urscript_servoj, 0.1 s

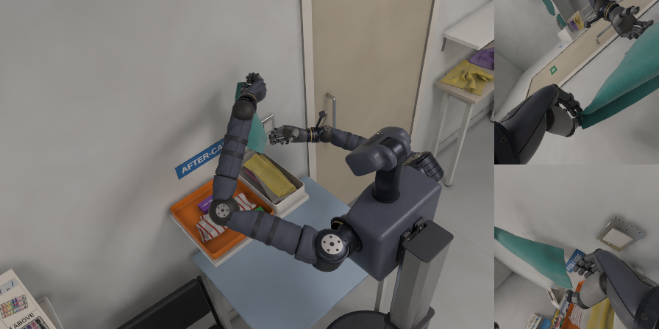R joints 41 33 -38 87 138 -30 13, 613 -55 510, -15 97 21, 99 14 4, 40, tips 15 20 124, 21 74 125, 4 75 125, -13 75 122, -27 77 110. L joints 108 33 -65 87 88 -48 -82, 640 39 815, 97 -21 -10, 22 95 21, 2, tips 15 -42 121, 21 -58 124, 4 -60 125, -13 -56 122, -28 -58 109. Torso joints 876. Base. Camera -460 776 1763, 60 -37 -71, -63 -77 -13
servoj([0.7119, 0.5739, -0.6609, 1.5179, 2.4078, -0.5303, 0.2184]) # right
rq_move(149) # right
set_thumb([0.015, 0.020, 0.124]) # right
set_index([0.021, 0.074, 0.125]) # right
set_middle([0.004, 0.075, 0.125]) # right
set_ring([-0.013, 0.075, 0.122]) # right
set_little([-0.027, 0.077, 0.110]) # right
servoj([1.8833, 0.5774, -1.1381, 1.5174, 1.5423, -0.8382, -1.4227]) # left
rq_move(251) # left
set_thumb([0.015, -0.042, 0.121]) # left
set_index([0.021, -0.058, 0.124]) # left
set_middle([0.004, -0.060, 0.125]) # left
set_ring([-0.013, -0.056, 0.122]) # left
set_little([-0.028, -0.058, 0.109]) # left
set_torso([0.876])
set_base([0.000, 0.000, 0.0000])

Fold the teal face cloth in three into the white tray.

servoj([0.7470, 0.5294, -0.6748, 1.4470, 2.4118, -0.5817, 0.2201]) # right
set_thumb([0.015, 0.019, 0.124]) # right
set_middle([0.004, 0.074, 0.125]) # right
set_little([-0.027, 0.076, 0.110]) # right
rq_move(255) # left
set_thumb([0.016, -0.044, 0.121]) # left
set_index([0.021, -0.055, 0.123]) # left
set_middle([0.004, -0.059, 0.124]) # left
set_base([0.000, 0.000, 0.0001])
